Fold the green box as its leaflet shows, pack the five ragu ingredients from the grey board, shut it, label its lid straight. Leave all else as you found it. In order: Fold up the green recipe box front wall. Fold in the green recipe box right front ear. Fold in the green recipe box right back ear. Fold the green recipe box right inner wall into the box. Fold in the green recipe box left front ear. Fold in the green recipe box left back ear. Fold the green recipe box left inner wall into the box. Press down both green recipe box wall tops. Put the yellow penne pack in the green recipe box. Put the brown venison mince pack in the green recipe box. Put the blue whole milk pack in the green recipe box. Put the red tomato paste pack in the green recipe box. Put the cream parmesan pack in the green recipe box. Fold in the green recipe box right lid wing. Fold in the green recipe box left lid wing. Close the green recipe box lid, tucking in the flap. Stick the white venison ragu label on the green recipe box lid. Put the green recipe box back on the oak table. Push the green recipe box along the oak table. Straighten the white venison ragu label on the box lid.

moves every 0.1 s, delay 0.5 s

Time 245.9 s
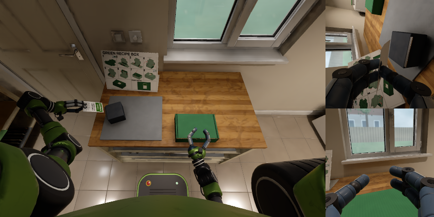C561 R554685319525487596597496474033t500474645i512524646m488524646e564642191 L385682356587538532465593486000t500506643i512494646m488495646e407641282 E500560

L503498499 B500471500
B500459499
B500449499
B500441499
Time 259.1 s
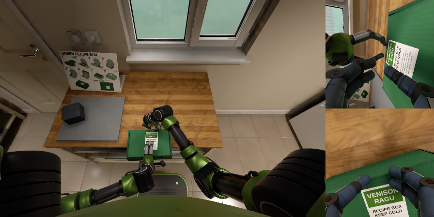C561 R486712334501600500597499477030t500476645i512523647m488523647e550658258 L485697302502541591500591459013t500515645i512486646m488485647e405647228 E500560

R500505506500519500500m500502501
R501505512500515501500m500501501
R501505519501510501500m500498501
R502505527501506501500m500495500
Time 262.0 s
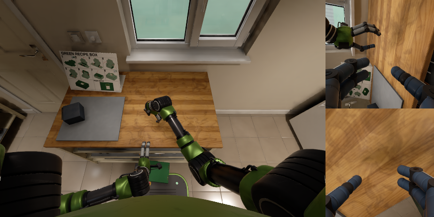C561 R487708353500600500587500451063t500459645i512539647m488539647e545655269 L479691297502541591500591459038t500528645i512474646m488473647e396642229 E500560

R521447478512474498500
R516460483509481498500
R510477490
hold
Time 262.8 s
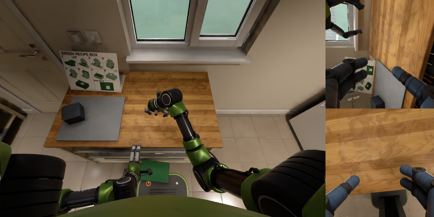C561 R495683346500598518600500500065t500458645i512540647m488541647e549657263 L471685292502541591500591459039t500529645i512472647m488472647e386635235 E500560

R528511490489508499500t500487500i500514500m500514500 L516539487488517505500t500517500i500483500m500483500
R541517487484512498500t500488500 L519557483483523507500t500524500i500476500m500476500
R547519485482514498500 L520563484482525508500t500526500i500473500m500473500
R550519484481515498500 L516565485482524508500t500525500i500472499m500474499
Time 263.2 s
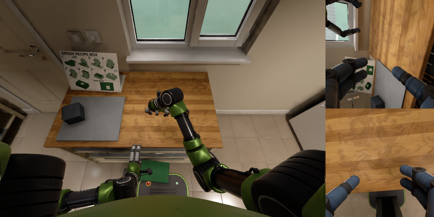C561 R495683345500598517600500500065t500458645i512540647m488541647e550657263 L471685292502541591500591459039t500529645i512472647m488472647e386635234 E500560

R552519482481516497500m500501500 L513565488482523508500t500520501i500480500m500480500
R553518482481516497500 L510564490483521507500i500488500m500487500
R553517481482517497500 L507563492483520506500t500508499i500493499m500492499
R553517480482518497500 L504561493483519505500i500496500
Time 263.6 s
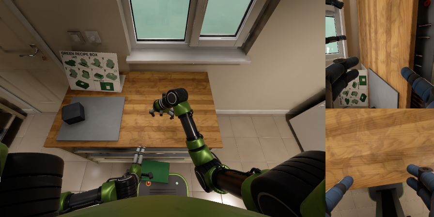C561 R506687342503600503599497490091t500446645i512553647m488553647e552658262 L476700288516554582484584448085t500552646i512450647m488450648e389637226 E500560

R553516479482519496500 L502559494482518503500t500503499
R554515478482519496500 L501556495482518501500m500499500
R554515477482519496500 L499554495481517500500
R554515476483519496500 L497550496481517497500
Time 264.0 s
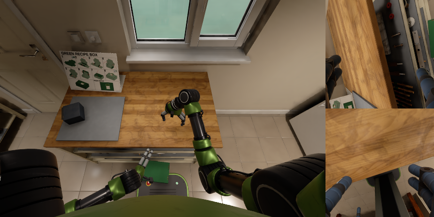C561 R524694335504598479595490472092t500445645i512554647m488554647e555658260 L480724284530572563462569439126t500573646i512428647m488428647e402642214 E500560

R554515475483520496500 L496546496481516495500
R554515474483520495500 L494540496481515492500
R554514474483520495500 L494534497482515489500
R554514473484520495500 L492527498483514486500
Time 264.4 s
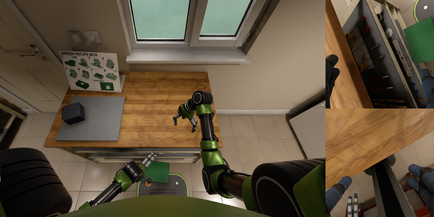C561 R539699329501592462588481457092t500445645i512554647m488554647e558658258 L480740283538581544451558435126t500575645i512426647m488426646e420648209 E500560

R554514471484520495500 L491520500485513482500
R553514469484520494500 L489512502487512479500
R552514467484519494500 L487505504490510476500
R551513465484519494500 L484497507494509473500
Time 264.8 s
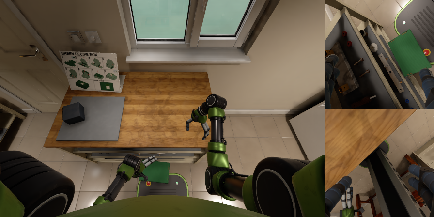C561 R556703321495583445576468443092t500445645i512554647m488554647e560659257 L479754281550584519443548433126t500575645i512426647m488426647e437653213 E500560

R549513464484519495500 L481491509498507471500
R548514461484520495500 L475485512503506470500
R546515459484520496500 L470480513508505470500
R543516455483519497500 L462476514513503470500
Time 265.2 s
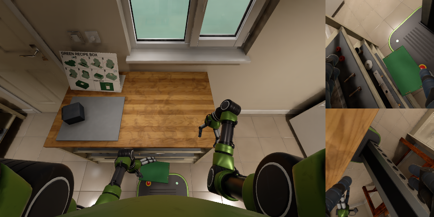C561 R573708312485573433560453435092t500445645i512554647m488554647e562659256 L476759281569572499445551433126t500575645i512426647m488426647e448657225 E500560

R540516453483519499500 L456473513518501471500
R537517450483519500500 L449472511522499473500
R534518448483519501500 L443472507526498476500
R530519446484519503500 L437473502530496481500
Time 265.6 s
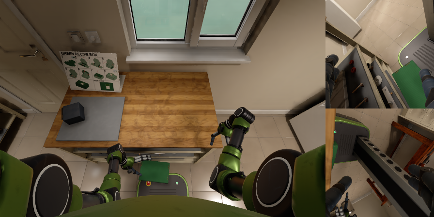C561 R588712300472561426542439433092t500445645i512554647m488554647e565658256 L469755285589546494461567437126t500575645i512426647m488426647e449659240 E500560

R527520445484519504500 L434475497533495485500
R523521445486518506500 L432478492534493491500
R520520449487516506500 L435481488532493495500
R513515463492511505500 L453487489523495499500
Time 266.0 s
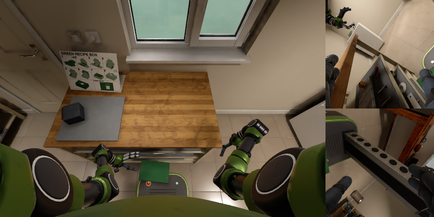C561 R600717284455547424528426438092t500445645i512554647m488554647e570658257 L454746289598517501485588455126t500575645i512426647m488426647e442659251 E500560

R507508479
L491498496
hold
hold
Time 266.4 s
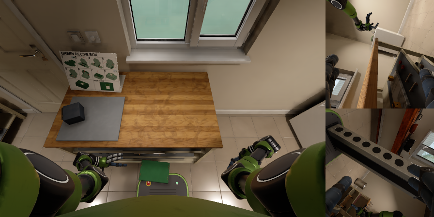C561 R608724267437531429520418446092t500445645i512554647m488554647e580656258 L433738288599501512500599489126t500575645i512426647m488426647e430657254 E500560

hold
R500500499 L500500499
R500503499e500503500 L500502499e500503500
R500506499e500507500 L500506499e500507500
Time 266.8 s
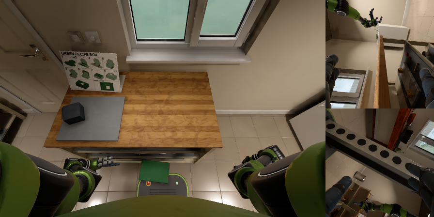C561 R610726262432526431520417448092t500445645i512554647m488554647e583655258 L427736286599500514500600500126t500575645i512426647m488426647e426656254 E500560

R500511499e500511500 L500511500e500511500
R500515499e500516500 L500515500e500516500
R500519499e500520500 L500519500e500520500
R500523499e500524500 L500523499e500524500
R500527499e501526501 L500528499e497526501
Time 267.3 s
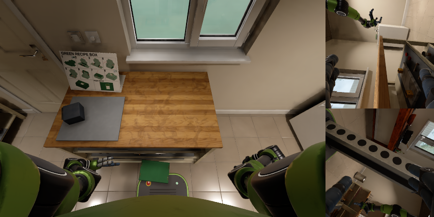C561 R610726262433527431520417448092t500445645i512554647m488554647e583655258 L427736286599501514499600500126t500575645i512426647m488426647e426656254 E500560

R500531499e503527502 L500532499e494526503
R500532499e503527502 L500533499e493526503
R500531499e503527502 L500531499e495526502
R500529499e501527501 L500529499e497527501
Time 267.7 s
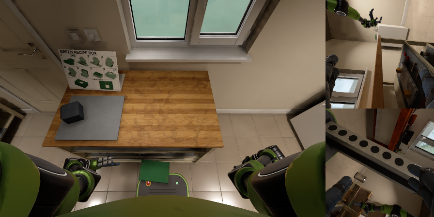C561 R610726262433527431520417448092t500445645i512554647m488554647e583655258 L427736286599501514500600500126t500575645i512426647m488426647e426656254 E500560

R500528499e500527500 L500527499e499527500
R500527499e500527500 L500527499e499527500
R499526499e499527500 L500526499e501528499
R499526500e500527500 L500526500e500527500
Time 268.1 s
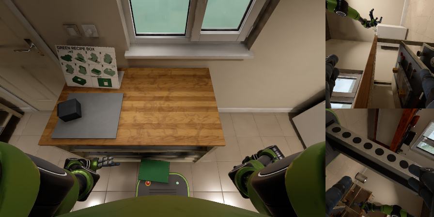C561 R610727262433527431520417449092t500445645i512554647m488554647e584655258 L427738286599500514500600500126t500575645i512426647m488426647e424656255 E500560

R499526500e500527500 L500526500e500527500
R500526500e500527500 L500526500e500527500
R500527499e501527501 L500527499e499527500
R500527499e501527501 L500527499e499527500
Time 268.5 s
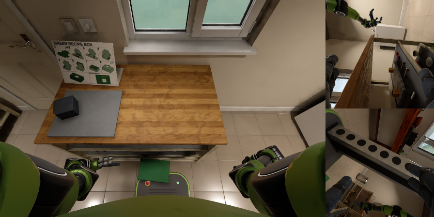C561 R610727262433527431520417448092t500445645i512554647m488554647e584655258 L427738286599500514500600500126t500575645i512426647m488426647e423656255 E500560

R500527499e500527500 L500527499e499527500
R500526499e500527500 L499526499e500527500
R500526499e500527500 L499526499e500527500
R500526499e500527500 L500526499e500527500
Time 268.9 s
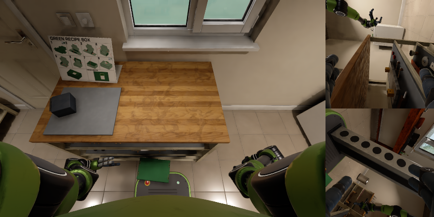C561 R610727262433527431520417448092t500445645i512554647m488554647e584656258 L427738286599500514500600500126t500575645i512426647m488426647e424657255 E500560

R500527499e500527501 L500527500e500527500
R500527499e500528500 L500527500e500528500
R500527499e500528500 L500527500e501529499
R500526500e499528500 L500526499e502529499
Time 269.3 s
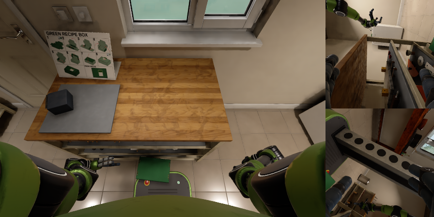C561 R610727262433527431520417448092t500445645i512554647m488554647e584656258 L427738286599500514500600500126t500575645i512426647m488426647e423657255 E500560

R500528500e500528501 L500528499e499528500
R500528500e500528501 L500528499e499528500
R500527499e500528500 L500527500e500528500
R500526499e499528500 L500526500e501528499
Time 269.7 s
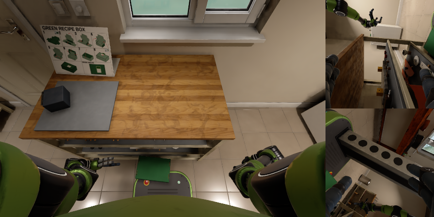C561 R610727262433527431520417448092t500445645i512554647m488554647e584656258 L427738286599500514500600500126t500575645i512426647m488426647e423657255 E500560

R500527499e500527500 L500527499e500527500
R500527499e500527500 L500527499e500527500
R500528499e501527501 L500528499e498527500
R500526500e500528500 L500526500e501528500
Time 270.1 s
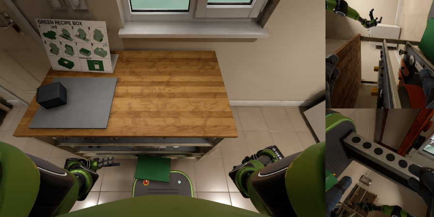C561 R610727263433527431520417448092t500445645i512554647m488554647e584656258 L427738286599500514500600500126t500575645i512426647m488426647e423657255 E500560

R500526500e499528500 L500526500e501528499
R500527500e500528501 L500527500e499528500
R499528499e500528500 L500528499e499527500
R500527499e500528500 L500527499e500528500
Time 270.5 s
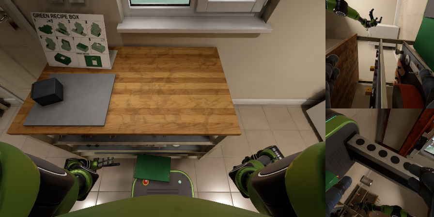C561 R610727262433527431520417448092t500445645i512554647m488554647e584656258 L427738286599500514500600500126t500575645i512426647m488426647e423657255 E500560

R500526499e499528500 L500526499e501528499
R500527499e500527500 L500527499e500527500
R500527499e500527500 L500526500e500527500
R500527500e500527501 L500527500e499527500
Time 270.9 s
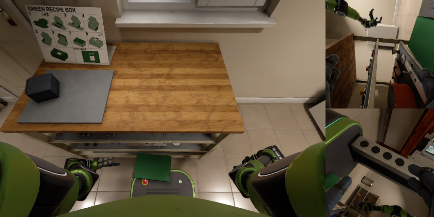C561 R610727262433527431520417448092t500445645i512554647m488554647e584656258 L427738286599500514500600500126t500575645i512426647m488426647e423657255 E500560

R500527500e500527500 L500527500e500528500
R500525500e499528500 L500526499e502529499
R500523499e497529499 L500523499e506530497
R500519499e496527498 L500519499e508528496
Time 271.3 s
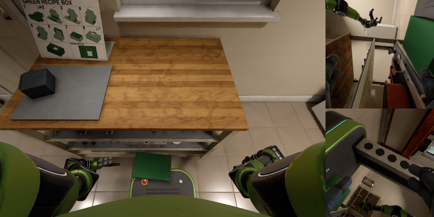C561 R610727262433527431520417448092t500445645i512554647m488554647e584655258 L427738286599500514500600500126t500575645i512426647m488426647e424656255 E500560

R500515499e497521499 L500514500e506522497
R500510500e499513500 L500510500e503514499
Re500507501 Le500507500
hold
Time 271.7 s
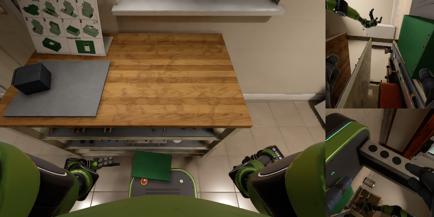C561 R610727262433527431520417448092t500445645i512554647m488554647e584656258 L427738286599500514500600500126t500575645i512426647m488426647e424657255 E500560

hold
hold
R500501499
R500504499e500503500 L500504499e499503500
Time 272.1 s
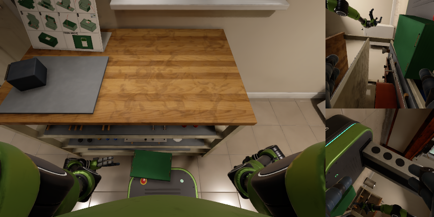C561 R610725262433527431520417448092t500445645i512554647m488554647e583655258 L427736286599501514500600500126t500575645i512426647m488426647e426657254 E500560

R500510499e500510500 L500510499e499510500
R500519500e501518501 L500519499e498518501
R500527500e502523502 L500528500e494523503
R500533500e504526502 L500533500e490524504
R500532499e503527502 L500532500e492526503
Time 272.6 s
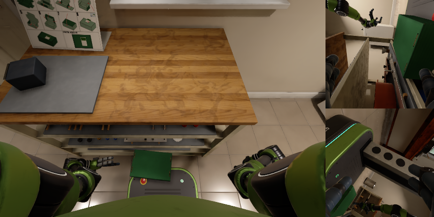C561 R610726262433527431520417448092t500445645i512554647m488554647e583655258 L427736286599501514500600500126t500575645i512426647m488426647e426656254 E500560

R499530499e501527501 L500530500e497527501
R500527499e499528500 L500527499e501528499
R499527499e499528500 L500527499e501528500
R500527500e500528500 L500527499e500528500
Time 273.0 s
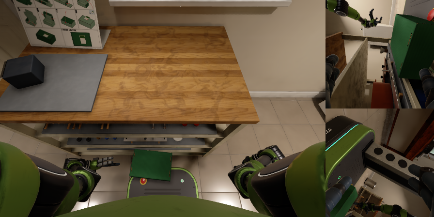C561 R610726263433527431520417448092t500445645i512554647m488554647e584656258 L427737286599500514500600500126t500575645i512426647m488426647e424657255 E500560

R500527500e500528500 L500527500e500528500
R500526500e499528500 L500526500e502529499
R500522500e497529499 L500522500e507530497
R500515499e496523498 L500515500e509525496
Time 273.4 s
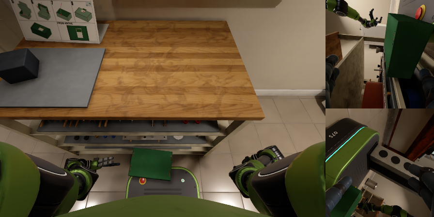C561 R610727262433527431520417448092t500445645i512554647m488554647e584655258 L427738286599500514500600500126t500575645i512426647m488426647e424656255 E500560

hold
hold
hold
hold
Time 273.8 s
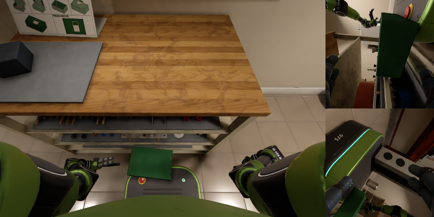C561 R610727262433527431520417448092t500445645i512554647m488554647e584656258 L427738286599500514500600500126t500575645i512426647m488426647e424657255 E500560

L515505505500503499500t500495500i500505500m500505500
L530510510501507499500
L542514514501510499500t500495500m500505500
L546514514501510500500t500498501i500501500m500501500
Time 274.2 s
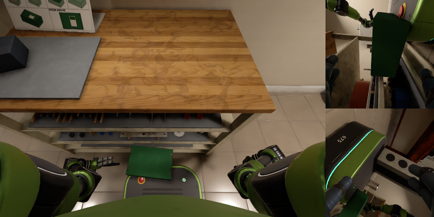C561 R610725262433527431520417448092t500445645i512554647m488554647e583655258 L427736286599501514500600500126t500575645i512426647m488426647e426656254 E500560

L546511511500507500500t500489503i500508502m500508502
L545507507500505500500t500496501i500502501m500502501
L542504503t500490502i500507502m500508502
L539502501t500485502i500511502m500512502
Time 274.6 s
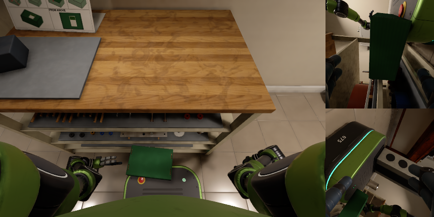C561 R610726262433527431520417448092t500445645i512554647m488554647e583655258 L436739290600499507501600500121t500570646i512431647m488432647e427656256 E500560

L533501500t500503499i500498499m500498499
L527500500t500510497i500494498m500493498
L521499499
L517499499i500496498
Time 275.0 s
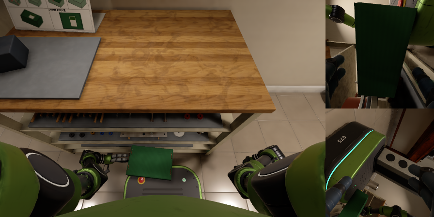C561 R610726262433527431520417448092t500445645i512554647m488554647e583655258 L448741292600499501501600500111t500563648i512435648m488436648e434658256 E500560

L512500499m500498499
hold
hold
hold
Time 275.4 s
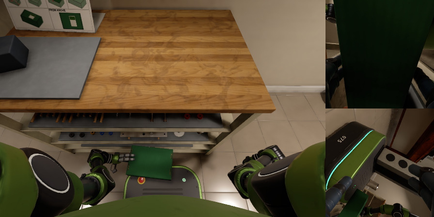C561 R610726262433527431520417448092t500445645i512554647m488554647e583655258 L458742292600500500500600500115t500566646i512434648m488435647e441659251 E500560

hold
hold
hold
L499500500
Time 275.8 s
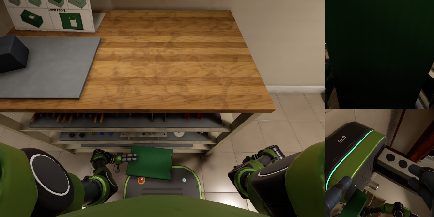C561 R610726262433527431520417448092t500445645i512554647m488554647e583655258 L461742292600499501501600500118t500568646i512433646m488433647e443659250 E500560

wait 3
Lt500496500i500505500m500504500
Lt500495500m500505500
Li500505500m500505500
Lt500496500i500505500m500505500
Lt500496500i500505500m500505500
Lt500496500i500505500m500505500
Lt500496500i500505500m500505500
Lt500496500i500505500m500505500
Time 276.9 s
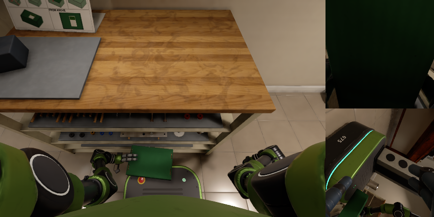C561 R610726262433527431520417448092t500445645i512554647m488554647e583655258 L461742292600499501501600500110t500564646i512437647m488437647e442659250 E500560

Lt500496500i500505500m500505500
Lt500495500i500505500m500505500
Lt500495500i500505500m500505500
Lt500495500i500505500m500505500
Lt500495500i500501500m500501500
